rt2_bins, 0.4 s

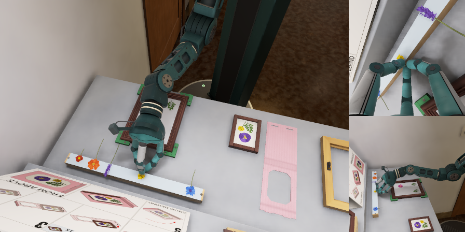R 632 332 37, 45 41 -79, -58 -54 -62, 4, tips 0 -13 153, 7 4 152, -8 4 152. Base. Camera 714 601 714, -31 -45 -84, -82 57 0

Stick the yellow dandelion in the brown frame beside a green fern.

0 129 129 139 128 128 128 255 128 128 128 128 128 128 128 128 128 128 128 128
